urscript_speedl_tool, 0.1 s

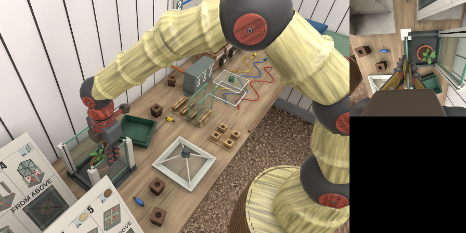R -173 720 496, 0 100 0, -80 0 60, 2. Camera 879, 3 72 69, 100 -5 0

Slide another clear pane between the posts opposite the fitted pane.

speedl(in_tool([0.000, -0.002, 0.020, 0.03, -0.02, 0.00]), a=5)
rq_move(224)
